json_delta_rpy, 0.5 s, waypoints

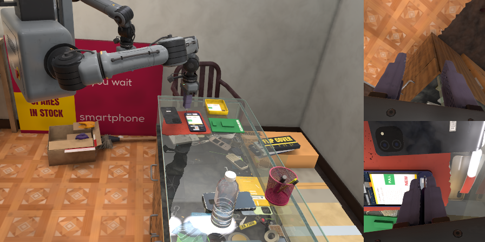R 588 -156 1019, 0 -1 -100, 24 97 0, 9. L 474 253 1061, 0 -1 -100, 100 0 0, 50. Base. Camera -258 -1244 1723, 52 69 -50, 82 -56 9

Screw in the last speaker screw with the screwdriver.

{"right": {"position": {"x": -0.9, "y": -0.4, "z": -2.0}, "rotation": {"roll": 0.5, "pitch": 0.2, "yaw": -3.2}, "grip": 0.00}, "left": {"position": {"x": -0.3, "y": -0.1, "z": 0.0}}}
